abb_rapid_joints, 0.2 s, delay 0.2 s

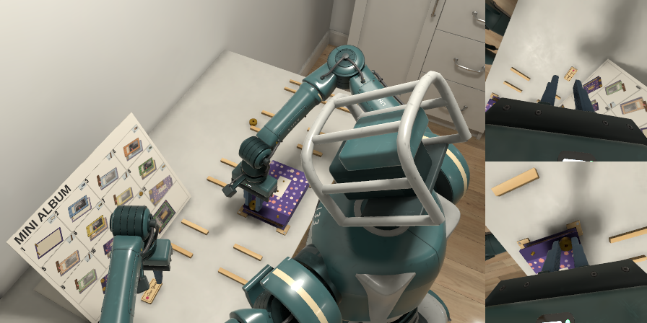R joints 103 18 -113 109 -84 68 167, 374 -27 43, 0 1 -100, 98 19 0, 22. L joints 117 81 -100 126 -76 101 0, 328 332 184, -1 0 -100, 73 68 0, 30. Torso joints 328. Base. Camera -154 524 1149, 46 -44 -77, -70 -71 0
T_ROB_R: MoveAbsJ [102.7,17.8,-113.1,109.5,-84.5,67.7,167.2], vmax, fine, tool0;
T_ROB_R: g_MoveTo 22.2;
T_ROB_L: MoveAbsJ [116.5,80.6,-99.7,126.3,-76.4,101.1,-0.2], vmax, fine, tool0;
T_ROB_L: g_MoveTo 29.8;
Set_torso [328.1];
Set_base [0.0,0.0,0.0];

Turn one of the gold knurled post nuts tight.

T_ROB_R: MoveAbsJ [102.5,17.9,-113.2,109.4,-84.6,67.7,166.6], vmax, fine, tool0;
T_ROB_R: g_MoveTo 37.2;
Set_base [0.0,-0.1,0.0];
